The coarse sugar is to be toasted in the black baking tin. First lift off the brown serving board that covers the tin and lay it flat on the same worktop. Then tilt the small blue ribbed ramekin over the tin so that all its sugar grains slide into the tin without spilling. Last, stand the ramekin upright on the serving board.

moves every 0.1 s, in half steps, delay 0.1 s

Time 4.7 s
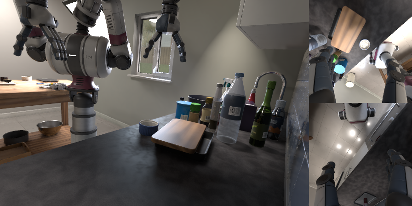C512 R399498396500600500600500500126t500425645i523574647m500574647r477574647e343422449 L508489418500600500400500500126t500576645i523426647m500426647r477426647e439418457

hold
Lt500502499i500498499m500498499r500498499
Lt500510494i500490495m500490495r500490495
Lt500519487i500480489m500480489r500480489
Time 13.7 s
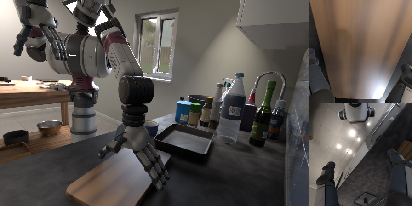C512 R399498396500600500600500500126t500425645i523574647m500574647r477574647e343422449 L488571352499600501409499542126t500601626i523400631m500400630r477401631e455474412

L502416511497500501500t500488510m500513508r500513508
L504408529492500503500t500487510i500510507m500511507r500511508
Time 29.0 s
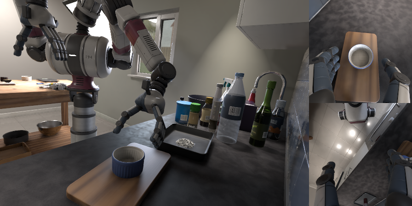C512 R399498396500600500600500500126t500425645i523574647m500574647r477574647e343422449 L491544360471571436409500541108t500563645i523439647m500438647r477438647e458446425

L505480510
L501494503
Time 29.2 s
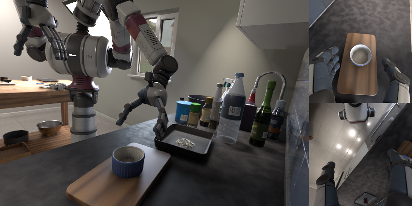C512 R399498396500600500600500500126t500425645i523574647m500574647r477574647e343422449 L492540362471571436409500541108t500563645i523439647m500438647r477438647e458444426

hold
hold
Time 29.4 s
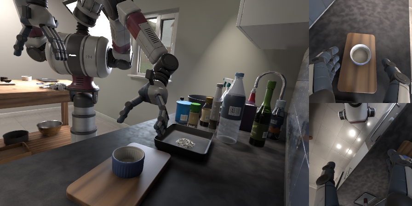C512 R399498396500600500600500501126t500425645i523574647m500574647r477574647e343422449 L492540362471571436409500541108t500563645i523439647m500438647r477438647e457444426

hold
hold
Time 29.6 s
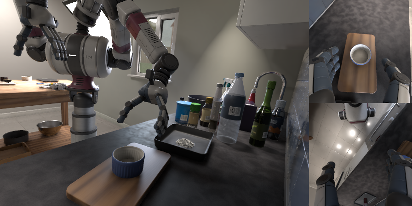C512 R399498396500600500600500501126t500425645i523574647m500574647r477574647e343422449 L492540362471571436409500541108t500563645i523439647m500438647r477438647e457444426

hold
hold
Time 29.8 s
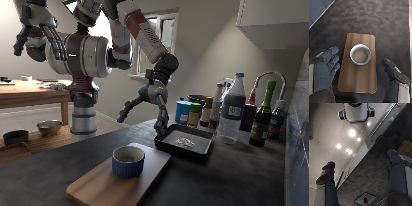C512 R399498396500600500600500501126t500425645i523574647m500574647r477574647e343422449 L492540362471571436409500541108t500563645i523439647m500438647r477438647e457444426

hold
hold
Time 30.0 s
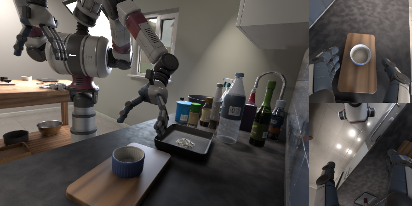C512 R399498396500600500600500501126t500425645i523574647m500574647r477574647e343422449 L492540362471571436409500541108t500563645i523439647m500438647r477438647e458444426

hold
hold
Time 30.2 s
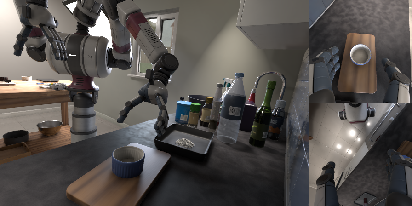C512 R399498396500600500600500501126t500425645i523574647m500574647r477574647e343422449 L492540362471571436409500541108t500563645i523439647m500438647r477438647e458444426

done
